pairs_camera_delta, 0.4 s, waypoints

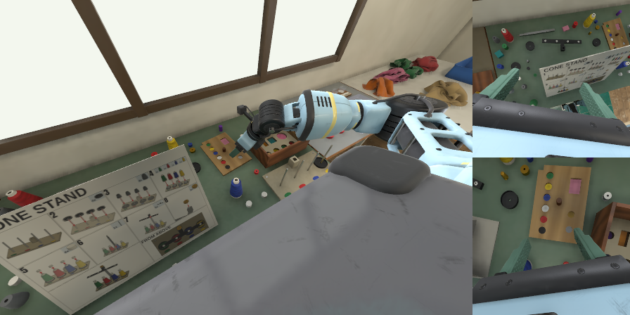R 12 -39 607, -40 34 85, 57 -64 52, 78. L -464 61 132, -4 17 98, 100 -6 5, 110. Base. Head -30 50. Camera 1367, 0 -64 -77

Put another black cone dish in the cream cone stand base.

R: position x=-148 y=+17 z=+11 rotation rx=-0.3 ry=-6.7 rz=-8.0 | L: position x=+0 y=+0 z=+0 rotation rx=+0.0 ry=+0.1 rz=+0.0 | base forward=+0 left=+0 turn_left=+0.0
